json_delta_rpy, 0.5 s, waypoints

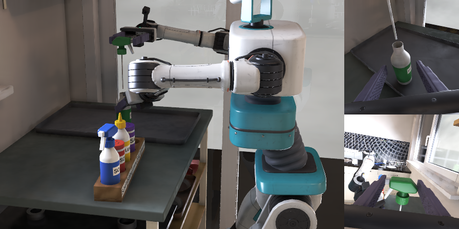R 521 -235 356, 19 98 0, 98 -19 0, 78. L 504 -207 120, 53 -66 -53, -78 -63 0, 74. Base. Camera 113 1601 701, 12 -94 -31, -99 -13 0

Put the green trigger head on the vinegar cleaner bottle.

{"right": {"rotation": {"roll": 0.1, "pitch": 0.0, "yaw": 0.0}, "grip": 0.51}, "left": {"position": {"x": 26.5, "y": -31.5, "z": -25.7}, "rotation": {"roll": 0.1, "pitch": 0.1, "yaw": 0.4}}}
